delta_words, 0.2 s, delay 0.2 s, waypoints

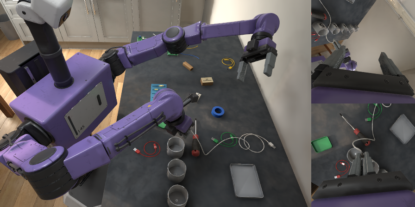R 105 667 439, 33 93 13, 73 -17 -66, 10. L 333 490 557, -31 40 -86, 47 -72 -51, 94. Base. Camera 837, 0 75 66, 100 0 0

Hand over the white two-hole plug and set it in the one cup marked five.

R left 21 down 31 away 5 cw 2 tipleft 10 close 10 L right 0 tipaway 0 B501500500
